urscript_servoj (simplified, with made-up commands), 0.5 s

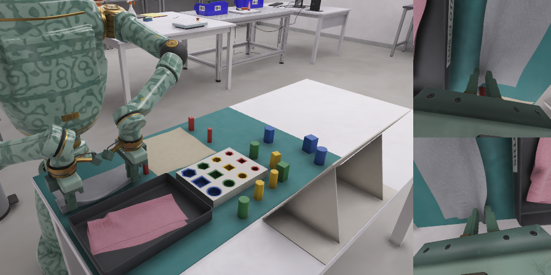R joints 39 14 -37 92 153 150 69, 456 -141 779, -13 0 -99, 99 -1 -13, 16. L joints 87 14 -109 82 112 -82 2, 460 52 780, -13 0 -99, -99 1 13, 16. Torso joints 297. Base. Camera 1198 -311 1367, -64 59 -49, 67 74 1
right: servoj([0.6882, 0.2521, -0.6415, 1.5989, 2.6766, 2.6121, 1.2027])
right: rq_move(218)
left: servoj([1.5268, 0.2512, -1.9098, 1.4383, 1.9581, -1.4300, 0.0362])
left: rq_move(218)
set_torso([0.297])
set_base([0.000, 0.000, 0.0000])

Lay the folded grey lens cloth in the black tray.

right: servoj([0.6872, 0.2201, -0.6019, 1.5782, 2.6490, 2.5424, 1.2045])
right: rq_move(158)
left: servoj([1.5298, 0.2415, -1.9026, 1.4057, 1.9073, -1.4133, 0.0233])
left: rq_move(158)
